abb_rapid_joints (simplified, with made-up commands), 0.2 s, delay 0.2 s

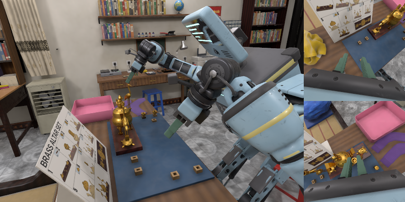R joints 149 62 -87 112 -101 96 66, 543 -354 302, 54 -18 -82, -33 -94 -1, 15. L joints 108 50 -39 115 89 -96 -165, 515 212 275, 40 -41 -82, -71 -70 0, 40. Torso joints 327. Base. Camera 695 637 533, -26 -90 -34, -95 29 -5
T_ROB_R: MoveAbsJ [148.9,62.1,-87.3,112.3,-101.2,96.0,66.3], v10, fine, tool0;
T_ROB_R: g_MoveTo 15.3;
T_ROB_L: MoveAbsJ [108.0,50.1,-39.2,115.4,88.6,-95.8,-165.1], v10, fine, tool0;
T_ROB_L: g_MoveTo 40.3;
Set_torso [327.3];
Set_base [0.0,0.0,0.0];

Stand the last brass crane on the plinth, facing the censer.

T_ROB_R: MoveAbsJ [147.4,54.1,-92.3,94.8,-108.8,100.1,76.9], v400, fine, tool0;
T_ROB_R: g_MoveTo 0.0;
T_ROB_L: MoveAbsJ [108.1,50.1,-39.1,115.4,88.7,-95.9,-165.0], v10, fine, tool0;
Set_torso [326.5];
Set_base [-0.2,0.0,0.0];
